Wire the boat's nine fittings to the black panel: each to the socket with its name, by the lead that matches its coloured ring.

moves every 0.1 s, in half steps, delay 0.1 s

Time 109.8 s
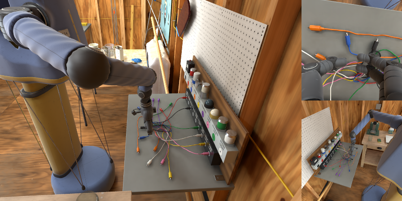C533 R500694470510600501490500600022t500477659i515522660m485521660e453556385

R505480573498470500500
R508474596496462501500e560486568
R508474613496456501500e569482584
R510476622496452499500e569482592
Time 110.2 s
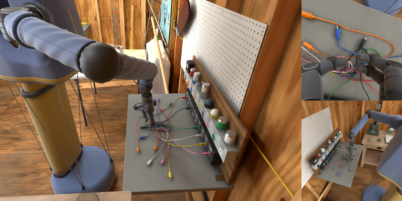C533 R501690485509600501470501595022t500477659i515522660m485521660e462554395

R508482623498450500500
R508488623498450501500
R510490624496450499500e557494606
R508496625497450497500e552496611
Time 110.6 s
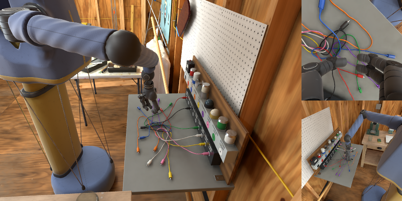C533 R504687511508600502437503578022t500477659i515522660m485521660e477552417

R508502625499450498500
R508506623499450498500e538504610
R510510624499450498500
R509516621499450498500
